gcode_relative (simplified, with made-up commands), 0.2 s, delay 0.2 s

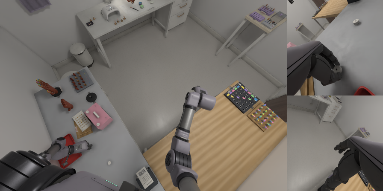R 597 -185 315, 0 0 -100, 100 0 0, 96, tips 15 -12 123, 26 105 124, 5 106 125, -16 106 122, -40 102 103. L -19 419 21, 2 -2 -100, -63 78 -2, 16, tips 15 -28 124, 21 -59 126, 5 -58 125, -12 -43 56, -28 -40 51. Base. Camera 212 21 1052, 34 14 -93, 38 -93 0

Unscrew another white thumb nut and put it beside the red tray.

T2 G91 G1 X0.0 Y0.0 Z0.0 A0.0 B0.0 C0.0 S1.1
T2 M100 (thumb) 0.0 3.5 1.7
T2 M100 (index) 0.0 -1.7 0.9
T2 M100 (middle) 0.0 -1.7 0.9
